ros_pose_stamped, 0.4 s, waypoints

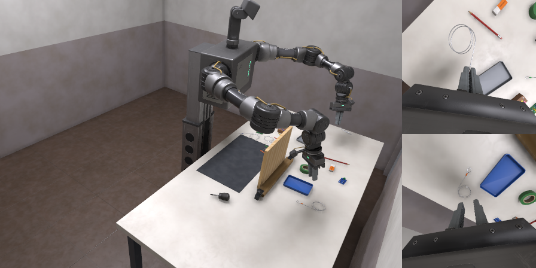R 623 -281 155, 23 2 -97, -64 76 -14, 22. L 655 310 157, 15 -26 -95, -89 -45 -2, 3. Base. Camera 636 -1481 1031, -37 76 -54, 88 47 6
right_pose: {position: {x: 0.6233, y: -0.2806, z: 0.1551}, orientation: {x: -0.345, y: 0.931, z: -0.031, w: 0.113}}
right_gripper: {position: 0.0224}
left_pose: {position: {x: 0.6548, y: 0.3100, z: 0.1571}, orientation: {x: 0.842, y: -0.517, z: 0.136, w: 0.073}}
left_gripper: {position: 0.0033}
base: {forward: 0.0000, left: 0.0000, turn_left: 0.000}

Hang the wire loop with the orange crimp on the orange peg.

right_pose: {position: {x: 0.6223, y: -0.3093, z: 0.0783}, orientation: {x: -0.027, y: 0.999, z: 0.000, w: 0.021}}
right_gripper: {position: 0.0229}
left_pose: {position: {x: 0.6549, y: 0.3098, z: 0.1566}, orientation: {x: 0.842, y: -0.517, z: 0.136, w: 0.073}}
left_gripper: {position: 0.0003}
